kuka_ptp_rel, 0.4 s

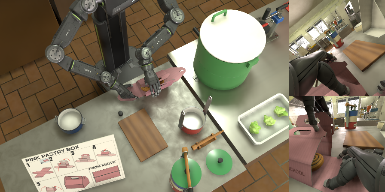R joints 37 69 -80 107 -13 -13 137, 470 -221 10, 15 69 -71, 98 -21 1, 49, tips 16 -2 104, 13 81 104, 5 37 62, -8 34 55, -18 33 50. L joints 63 -4 -81 77 15 -70 75, 561 -177 125, 23 -15 -96, -95 19 -25, 81, tips 13 7 103, 18 -89 104, 4 -90 105, -10 -90 102, -24 -88 86. Torso joints 795. Base. Camera 1170 -662 1628, -36 26 -90, 61 79 -1

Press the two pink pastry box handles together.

R: GRIP(31.2)
R: SET_thumb({thumb_x 2.0, thumb_y 6.6, thumb_z 0.6})
R: SET_index({index_x 0.3, index_y -1.3, index_z 0.5})
R: SET_little({little_x 0.2, little_y -1.1, little_z -0.1})
L: PTP_REL {A1 0.06, A2 0.02, A3 -0.08, A4 0.00, A5 0.06, A6 0.02, A7 0.07}
